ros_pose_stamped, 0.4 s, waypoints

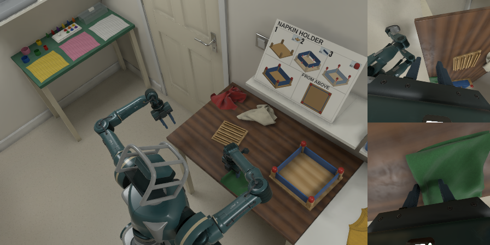R 462 -29 774, 0 -5 -100, -1 -100 5, 47. L 400 386 902, 6 -42 -91, 93 -30 20, 40. Base. Camera -169 -654 2369, 33 53 -78, 73 -67 -14
right_pose: {position: {x: 0.4624, y: -0.0286, z: 0.7737}, orientation: {x: 1.000, y: -0.004, z: -0.002, w: 0.025}}
right_gripper: {position: 0.0473}
left_pose: {position: {x: 0.3997, y: 0.3860, z: 0.9025}, orientation: {x: 0.801, y: 0.559, z: -0.096, w: 0.193}}
left_gripper: {position: 0.0397}
base: {forward: 0.0000, left: 0.0000, turn_left: 0.000}

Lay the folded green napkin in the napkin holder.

right_pose: {position: {x: 0.4626, y: -0.0334, z: 0.7736}, orientation: {x: 1.000, y: -0.003, z: -0.006, w: 0.027}}
right_gripper: {position: 0.0386}
left_pose: {position: {x: 0.3998, y: 0.3860, z: 0.9024}, orientation: {x: 0.801, y: 0.559, z: -0.096, w: 0.193}}
base: {forward: 0.0001, left: -0.0001, turn_left: 0.000}
